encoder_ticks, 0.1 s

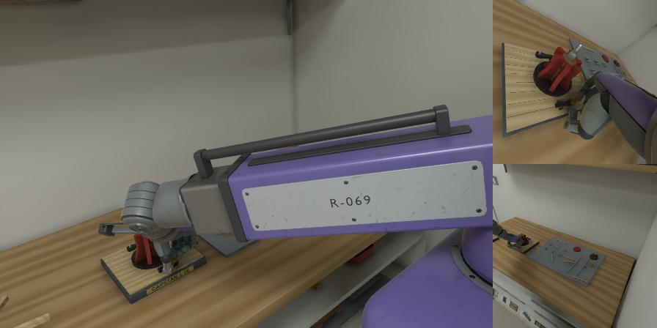R joints -33 77 49 -39 -71 86, 578 215 35, 2 0 -100, 74 -67 1, 5, tips 17 30 104, 19 63 101, 6 36 87, -9 32 78, -18 32 70. Torso joints 699. Base. Camera -27 439 498, 76 -54 -37, -60 -79 -7
1675,2929,49,1607,1243,3031,5,17,30,104,19,63,101,6,36,87,-9,32,78,-18,32,70,699,0,0,2048

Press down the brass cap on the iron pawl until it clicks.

1674,2928,50,1617,1239,3024,7,17,30,104,17,68,110,6,36,87,-9,32,77,-18,33,71,697,0,0,2048
